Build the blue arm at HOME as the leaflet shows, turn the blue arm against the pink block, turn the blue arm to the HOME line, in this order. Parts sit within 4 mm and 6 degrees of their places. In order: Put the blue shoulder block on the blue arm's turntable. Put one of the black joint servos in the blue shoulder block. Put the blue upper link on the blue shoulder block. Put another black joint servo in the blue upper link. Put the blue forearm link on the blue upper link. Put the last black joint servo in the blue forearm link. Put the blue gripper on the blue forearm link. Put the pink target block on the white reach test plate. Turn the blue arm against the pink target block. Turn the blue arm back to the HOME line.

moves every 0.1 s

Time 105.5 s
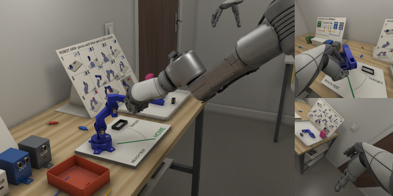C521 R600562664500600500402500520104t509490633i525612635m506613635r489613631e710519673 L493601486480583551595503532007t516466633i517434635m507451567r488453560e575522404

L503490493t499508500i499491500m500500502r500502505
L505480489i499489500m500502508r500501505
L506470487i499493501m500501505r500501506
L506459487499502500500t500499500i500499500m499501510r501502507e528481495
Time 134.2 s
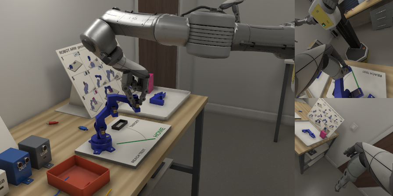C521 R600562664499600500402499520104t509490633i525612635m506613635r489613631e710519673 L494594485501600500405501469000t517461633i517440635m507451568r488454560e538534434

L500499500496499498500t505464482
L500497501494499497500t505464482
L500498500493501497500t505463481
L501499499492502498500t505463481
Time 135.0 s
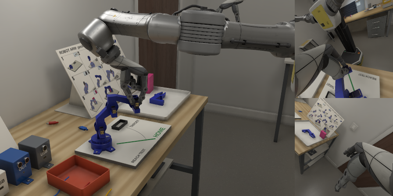C521 R600562664499600500402499520104t509490633i525612635m506613635r489613631e710519672 L494594485507599484404502471000t517461633i518440635m507451568r488454560e535533441

L501507499t505463481
L500507499t505463481
L500506498499500500500t505464481
Lt505464482
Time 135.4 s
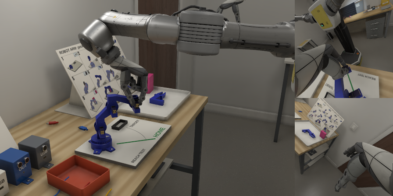C521 R600562664499600500402499520104t509490633i525612635m506613635r489613631e710519672 L494594485507598483404502472000t517461633i518440635m507451568r488454560e534534442

Lt505464482
Lt505464482
L501503499501500501500t505464482
L502500498505500503500t505464482
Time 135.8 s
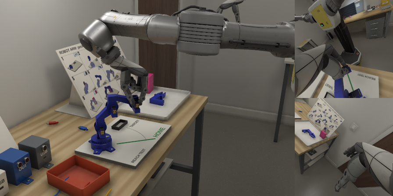C521 R600562664499600500402499520104t509490633i525612635m506613635r489613631e710519673 L494594485507598483404502472000t517461633i518440635m507451568r488454560e534534442

L503499496507500503500t505464481
L503499495507500503500t505463481
L502499495505500502500t505463481
L502499496503500501500t505463481
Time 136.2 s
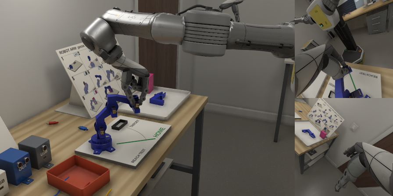C521 R600562664500600500402500520104t509490633i525612635m506613635r489613631e710519672 L494594484503600491404500472000t517461633i518440635m507451568r488454560e537533437

L502499496t505463481
L502499496t505463481
L502500496t505463481
Lt505463481
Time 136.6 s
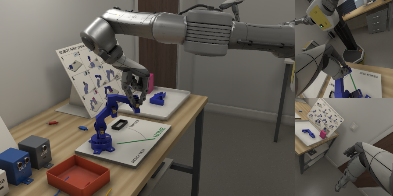C521 R600562664500600500402500520104t509490633i525612635m506613635r489613631e710519672 L494594484502600493404500472000t517461633i517440635m507451568r488454560e538533436

Lt505463481
Lt505463481
Lt505463481
L501500498498501499500t505463481
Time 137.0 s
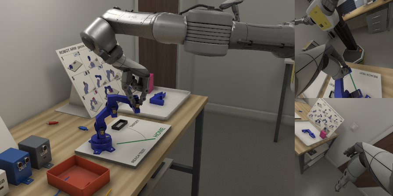C521 R600562664500600500402500520104t509490633i525612635m506613635r489613631e710519672 L494594483502600493404500472000t517461633i517440635m507451568r488454560e538533436

L500499500495502499500t505463481
L500499502492502498500t505463481
L500500502490501498500t505464481
L500501502489500498500t505464481e489501520
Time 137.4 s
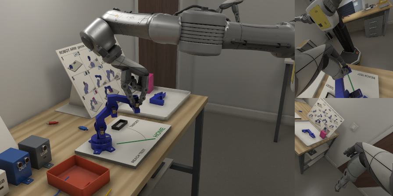C521 R600562664500600500402500520104t509490633i525612635m506613635r489613631e710519672 L494594484505598482403500474000t517461633i517440635m507451568r488454560e535533440

L500500502489500498500t505464481
L500501502491500498500t505464481e491496520
L501502501492500498500t505464481
L501501500t505464481
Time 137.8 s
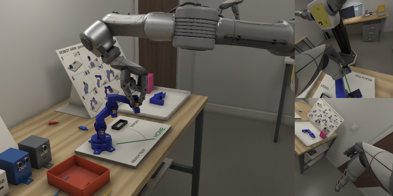C521 R600562664499600500402500520104t509490633i525612635m506613635r489613631e710519672 L494594485508596472403500474000t517461633i517440635m507451568r488454560e532532446

L501501500497500499500t505463481
Lt505464481
L501500499t505464481
Lt505464481
L501501499t505464481
L501502499501500501500t505464481
